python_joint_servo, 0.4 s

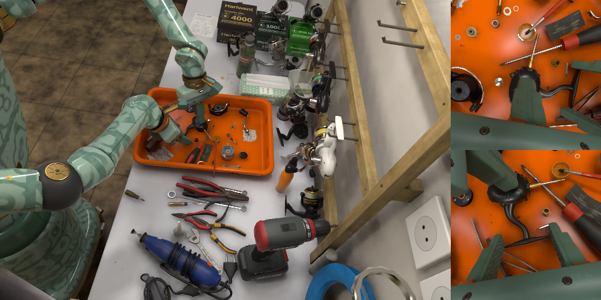R joints 81 -21 -101 55 -148 60 34, 519 247 23, 42 39 -82, 68 -74 0, 60. L joints -61 134 36 90 -76 38 -31, 568 303 42, 20 -23 -95, -75 -67 1, 0. Torso joints 237. Camera 641 -370 822, 2 59 -81, 99 11 10
right.servo_j([1.413, -0.369, -1.759, 0.965, -2.580, 1.040, 0.589])
right.gripper.move(0.060)
left.servo_j([-1.058, 2.346, 0.637, 1.579, -1.323, 0.667, -0.543])
left.gripper.move(0.000)
torso.move(0.237)

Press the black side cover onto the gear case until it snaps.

right.servo_j([1.414, -0.372, -1.755, 0.958, -2.567, 1.036, 0.573])
right.gripper.move(0.056)
left.servo_j([-1.108, 2.366, 0.654, 1.541, -1.306, 0.646, -0.554])
torso.move(0.236)
